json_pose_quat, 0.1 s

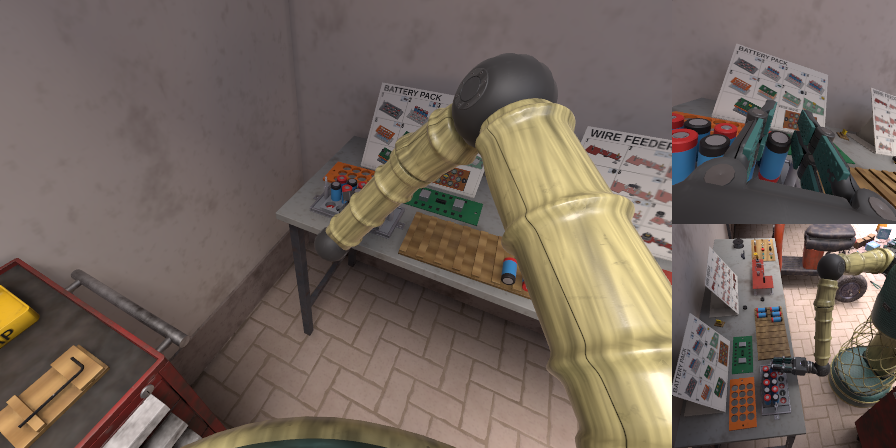R 860 49 120, 91 -40 9, -40 -92 -1, 31. Base. Camera 131 17 667, 71 16 -68, 21 -98 0
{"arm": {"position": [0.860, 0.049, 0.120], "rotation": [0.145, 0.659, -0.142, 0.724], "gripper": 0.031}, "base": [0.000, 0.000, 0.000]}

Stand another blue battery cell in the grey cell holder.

{"arm": {"position": [0.859, 0.049, 0.115], "rotation": [0.137, 0.658, -0.145, 0.726], "gripper": 0.020}}
